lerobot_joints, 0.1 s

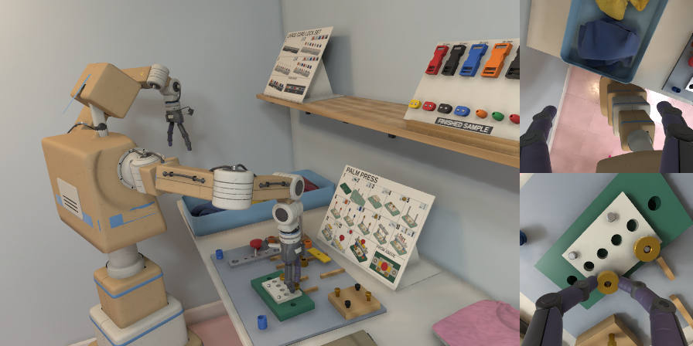R joints 97 84 -112 98 -74 -2 78, 276 -546 821, 0 0 -100, 90 44 0, 22, tips 0 -18 146, 0 21 146. L joints 144 11 -116 89 -79 51 -109, 377 160 1132, 0 0 -100, 0 -100 0, 126, tips 0 75 146, 0 -74 147. Torso joints 478. Base. Camera -433 -1287 1497, 61 73 -30, 74 -67 -10
{"right_j1.pos": 97.5, "right_j2.pos": 84.0, "right_j3.pos": -112.4, "right_j4.pos": 98.4, "right_j5.pos": -73.5, "right_j6.pos": -1.7, "right_j7.pos": 77.6, "right_grip.pos": 17, "right_thumb_x.pos": 0.0, "right_thumb_y.pos": -17.7, "right_thumb_z.pos": 145.8, "right_index_x.pos": 0.0, "right_index_y.pos": 20.8, "right_index_z.pos": 146.1, "left_j1.pos": 144.0, "left_j2.pos": 11.3, "left_j3.pos": -115.9, "left_j4.pos": 89.1, "left_j5.pos": -79.3, "left_j6.pos": 51.2, "left_j7.pos": -109.4, "left_grip.pos": 100, "left_thumb_x.pos": 0.0, "left_thumb_y.pos": 74.6, "left_thumb_z.pos": 146.0, "left_index_x.pos": 0.0, "left_index_y.pos": -74.0, "left_index_z.pos": 146.6, "t1.pos": 477.6, "forward.pos": 0.0, "left.pos": 0.0, "turn_left.pos": 0.0}

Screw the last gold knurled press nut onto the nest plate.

{"right_j1.pos": 95.9, "right_j2.pos": 84.0, "right_j3.pos": -111.0, "right_j4.pos": 98.3, "right_j5.pos": -73.3, "right_j6.pos": -1.8, "right_j7.pos": 104.0, "right_grip.pos": 6, "right_thumb_x.pos": 0.0, "right_thumb_y.pos": -2.4, "right_thumb_z.pos": 140.0, "right_index_x.pos": 0.0, "right_index_y.pos": -2.0, "right_index_z.pos": 137.3, "left_j1.pos": 143.8, "left_j2.pos": 11.4, "left_j3.pos": -115.8, "left_j4.pos": 89.3, "left_j5.pos": -79.2, "left_j6.pos": 50.9, "left_j7.pos": -109.2, "left_grip.pos": 100, "left_thumb_x.pos": 0.0, "left_thumb_y.pos": 74.6, "left_thumb_z.pos": 146.0, "left_index_x.pos": 0.0, "left_index_y.pos": -74.0, "left_index_z.pos": 146.6, "t1.pos": 478.9, "forward.pos": 0.0, "left.pos": 0.0, "turn_left.pos": 0.0}
